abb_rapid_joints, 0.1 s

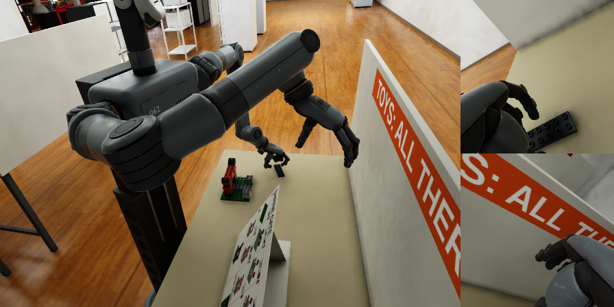R joints 94 42 -63 95 -114 90 -109, 537 50 1237, 0 0 -100, 100 0 0, 96, tips 17 -13 122, 29 106 123, 6 107 125, -18 107 121. L joints -39 89 -43 110 -29 -44 151, 212 492 792, 0 -1 -100, -66 -75 1, 26, tips 17 -17 108, 27 -75 109, 6 -43 74, -13 -40 67. Torso joints 767. Base. Camera 675 -517 1606, -49 68 -55, 84 53 -9
T_ROB_R: MoveAbsJ [93.9,42.0,-62.8,95.0,-113.5,90.4,-109.3], vmax, fine, tool0;
T_ROB_R: g_MoveTo 96.0;
T_ROB_R: Set_thumb [16.8,-12.7,121.9];
T_ROB_R: Set_index [29.1,106.0,123.5];
T_ROB_R: Set_middle [5.6,107.0,124.6];
T_ROB_R: Set_ring [-18.0,106.8,121.1];
T_ROB_L: MoveAbsJ [-39.1,88.7,-43.1,110.2,-29.0,-43.6,151.3], vmax, fine, tool0;
T_ROB_L: g_MoveTo 26.3;
T_ROB_L: Set_thumb [17.3,-16.6,107.8];
T_ROB_L: Set_index [26.6,-75.4,108.9];
T_ROB_L: Set_middle [5.6,-43.5,74.4];
T_ROB_L: Set_ring [-13.1,-40.1,66.6];
Set_torso [766.7];
Set_base [0.0,0.0,0.0];

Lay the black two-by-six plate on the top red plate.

T_ROB_L: MoveAbsJ [-38.7,88.3,-43.2,109.6,-28.9,-43.3,151.0], vmax, fine, tool0;
T_ROB_L: g_MoveTo 25.9;
T_ROB_L: Set_thumb [17.4,-16.7,107.8];
T_ROB_L: Set_index [26.0,-75.0,109.0];
T_ROB_L: Set_middle [5.6,-43.5,74.5];
T_ROB_L: Set_ring [-13.3,-40.1,65.8];
